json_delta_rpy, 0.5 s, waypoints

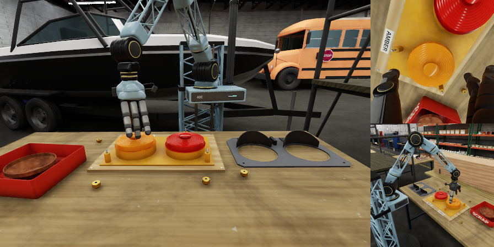R 559 -389 110, 2 0 -100, 96 27 2, 152, tips 0 -93 176, 30 123 159, 0 90 178, -30 124 157. Base. Camera 1264 -262 341, -95 10 -31, 11 99 -1

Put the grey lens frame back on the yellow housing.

{"arm": {"position": {"x": -3.1, "y": 83.5, "z": -0.2}, "rotation": {"roll": -0.3, "pitch": -0.4, "yaw": -3.2}, "grip": 0.85, "thumb": {"thumb_x": 0.0, "thumb_y": 15.8, "thumb_z": -0.5}, "index": {"index_x": 0.0, "index_y": 2.1, "index_z": -1.9}, "middle": {"middle_x": 0.0, "middle_y": -17.3, "middle_z": -0.6}, "ring": {"ring_x": 0.0, "ring_y": -0.4, "ring_z": 0.3}}, "base": {"forward": -0.1, "left": 0.0, "turn_left": 0.0}}
